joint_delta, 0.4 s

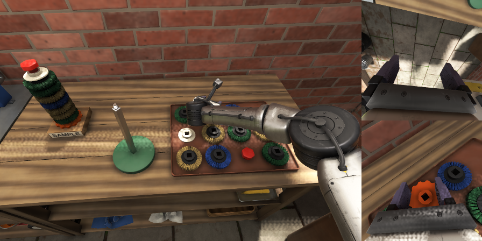R joints 93 12 -123 67 41 -69 -69, 753 -161 67, 74 -45 -50, -52 -85 0, 56. L joints 137 78 -101 121 118 -115 48, 330 400 346, 0 0 -100, 0 -100 0, 94. Torso joints 237. Camera 237 -5 583, 64 -4 -77, -6 -100 0

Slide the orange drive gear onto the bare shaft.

R471492494482479506516460 L500500500500500500500500
